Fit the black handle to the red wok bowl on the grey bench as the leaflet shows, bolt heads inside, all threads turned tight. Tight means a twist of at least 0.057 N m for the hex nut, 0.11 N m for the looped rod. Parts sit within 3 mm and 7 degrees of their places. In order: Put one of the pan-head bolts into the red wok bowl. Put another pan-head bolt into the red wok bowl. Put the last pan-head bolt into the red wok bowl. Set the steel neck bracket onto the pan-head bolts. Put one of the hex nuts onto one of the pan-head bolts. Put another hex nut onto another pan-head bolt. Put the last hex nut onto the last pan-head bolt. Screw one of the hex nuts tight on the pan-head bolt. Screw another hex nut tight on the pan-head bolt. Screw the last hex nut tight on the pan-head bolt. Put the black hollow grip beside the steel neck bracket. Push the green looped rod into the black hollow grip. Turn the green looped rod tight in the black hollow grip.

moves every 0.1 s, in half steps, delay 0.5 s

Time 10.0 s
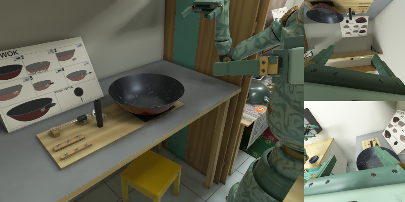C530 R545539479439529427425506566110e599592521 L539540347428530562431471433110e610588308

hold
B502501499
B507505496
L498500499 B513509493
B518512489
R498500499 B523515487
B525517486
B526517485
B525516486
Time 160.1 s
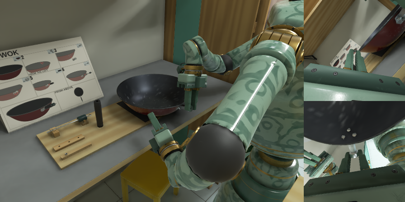C530 R540611427496594465576525559023e585592494 L505608412458467585525585546007e529564320

L555520549514496494500e543556556
L535512532509498496500e524534540
L519506519505498498500
hold
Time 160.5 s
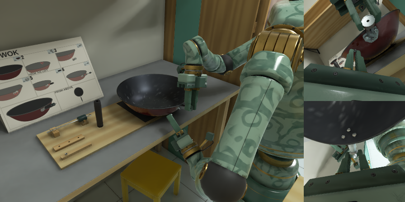C530 R540611427496594465576525559023e586592494 L522618428450450571526569567007e541595332

L502500501
hold
hold
hold
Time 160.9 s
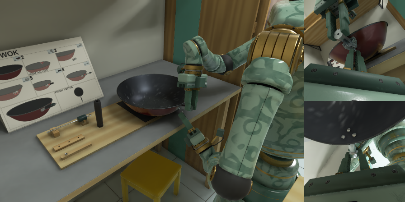C530 R540611427496594465576525559023e585592494 L533622437446445564526561575007e551608344

L499498497
L497494492
L494488486
L494484481
L493482478
L493482478
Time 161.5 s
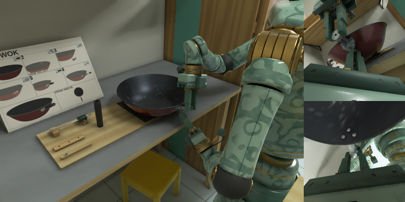C530 R540611427496594465576526559023e585592494 L533622438446445563526560575007e552609345

L495486484
L496492491
hold
L501498498
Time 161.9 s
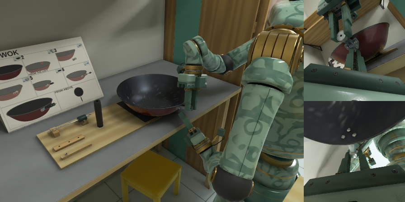C530 R540611427496594465576526559023e585592494 L532620435446445563526560575007e551607342

hold
hold
L499498502
hold
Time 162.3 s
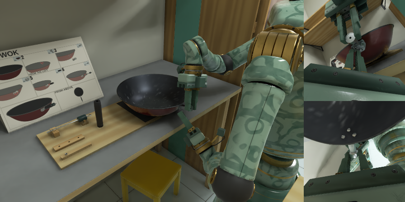C530 R540611427496594465576525559023e585592494 L531617431446445563526560575007e549605339

L498496504
L495494504
L495494506
L495494506
